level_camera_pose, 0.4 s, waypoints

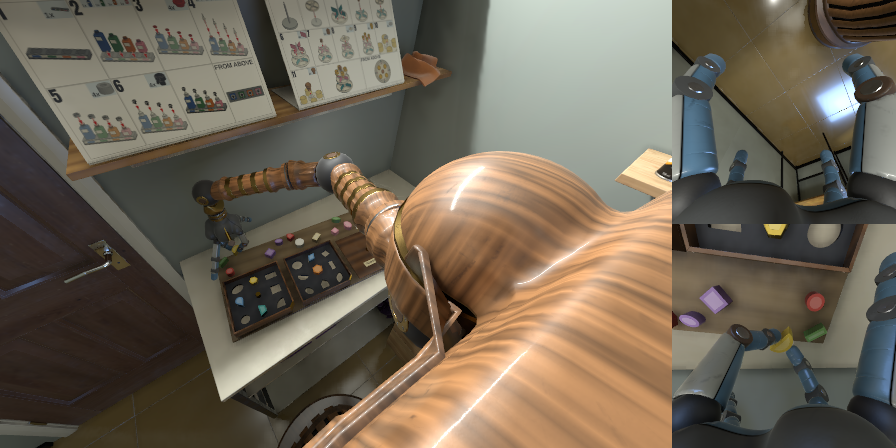R -400 768 582, 0 100 0, -98 0 19, 19, tips 0 -20 179, 141 0 162, 0 19 179, -143 0 160. L -455 592 -492, 0 100 0, 68 0 73, 195, tips 0 110 179, 110 0 179, 0 -110 179, -110 0 179. Base. Head -47 47. Camera 855, 0 73 68, 100 0 0
R400692395500600500402500519019t500500500i500500500m500500500r500500500 L386648127500600500568500573195t500500500i500500500m500500500r500500500 B500500500 E500500

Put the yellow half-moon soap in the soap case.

R423691388500600500407500464016t500501499i501500500m500499499
